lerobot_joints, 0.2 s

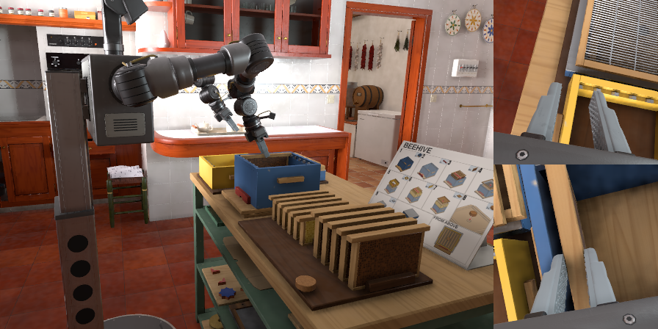R joints 107 7 -120 99 -64 -12 8, 595 -92 180, 42 -6 -91, -13 -99 0, 19. L joints 104 44 -108 111 -58 -25 -35, 630 267 236, 61 -8 -79, -13 -99 0, 30. Torso joints 825. Base. Camera -128 -1323 470, 45 86 -23, 89 -46 1
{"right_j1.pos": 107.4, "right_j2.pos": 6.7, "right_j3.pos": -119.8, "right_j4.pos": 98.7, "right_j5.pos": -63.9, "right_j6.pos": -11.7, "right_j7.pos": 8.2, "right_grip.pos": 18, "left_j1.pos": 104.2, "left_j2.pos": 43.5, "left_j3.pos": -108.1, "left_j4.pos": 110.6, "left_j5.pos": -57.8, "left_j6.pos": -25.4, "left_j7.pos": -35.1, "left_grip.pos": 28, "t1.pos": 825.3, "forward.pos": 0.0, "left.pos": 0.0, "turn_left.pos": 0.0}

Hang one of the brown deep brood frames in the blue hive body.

{"right_j1.pos": 107.0, "right_j2.pos": 6.8, "right_j3.pos": -119.9, "right_j4.pos": 98.6, "right_j5.pos": -63.8, "right_j6.pos": -12.2, "right_j7.pos": 8.2, "right_grip.pos": 31, "left_j1.pos": 104.2, "left_j2.pos": 43.6, "left_j3.pos": -108.1, "left_j4.pos": 110.5, "left_j5.pos": -57.7, "left_j6.pos": -25.4, "left_j7.pos": -35.2, "left_grip.pos": 28, "t1.pos": 825.3, "forward.pos": 0.0, "left.pos": 0.0, "turn_left.pos": 0.0}
